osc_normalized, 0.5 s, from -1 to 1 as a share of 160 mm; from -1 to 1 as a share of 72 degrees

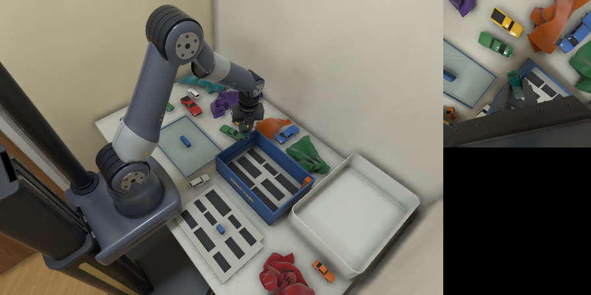R 508 -13 933, 0 1 -100, 83 -55 -1, 24. Base. Camera 25 -468 1690, 38 47 -80, 78 -63 -1

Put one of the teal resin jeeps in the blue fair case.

[0.043, -0.634, -0.161, 0.003, 0.001, 0.320, 1.00, 0.000, 0.000, 0.000]
